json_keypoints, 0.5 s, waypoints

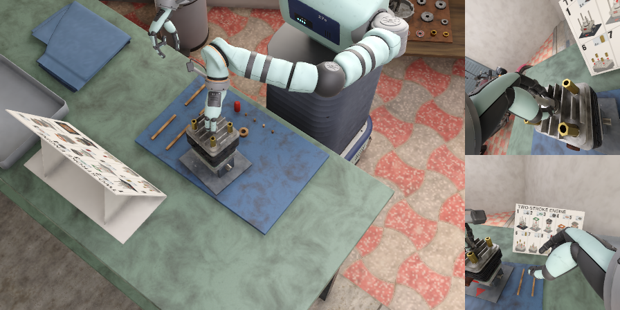R 527 -221 314, 19 59 -79, 95 -31 0, 19, tips 13 17 105, 13 61 106, 5 37 62. L 606 -7 240, 1 0 -100, -83 -55 0, 16, tips 13 -26 104, 20 -55 105, 5 -54 104. Base. Camera 1276 623 1719, -37 -31 -87, -62 79 -2
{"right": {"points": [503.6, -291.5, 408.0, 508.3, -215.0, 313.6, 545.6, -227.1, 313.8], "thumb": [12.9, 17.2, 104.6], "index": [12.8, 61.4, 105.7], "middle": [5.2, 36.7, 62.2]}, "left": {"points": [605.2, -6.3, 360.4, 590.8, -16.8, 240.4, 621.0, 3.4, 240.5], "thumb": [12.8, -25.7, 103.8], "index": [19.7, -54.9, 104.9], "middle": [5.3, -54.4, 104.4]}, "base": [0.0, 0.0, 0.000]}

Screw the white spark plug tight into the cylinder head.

{"right": {"points": [503.8, -291.2, 408.0, 508.3, -214.6, 313.6, 545.9, -226.8, 313.8], "thumb": [13.3, 18.1, 104.6], "index": [12.9, 60.7, 105.6], "middle": [5.0, 36.9, 61.9]}, "left": {"points": [606.9, -5.4, 360.9, 595.6, -4.9, 240.9, 616.8, -7.0, 240.8], "thumb": [13.7, -38.5, 99.3], "index": [18.7, -46.9, 102.9], "middle": [5.3, -48.4, 102.4]}, "base": [0.0, 0.1, 0.000]}
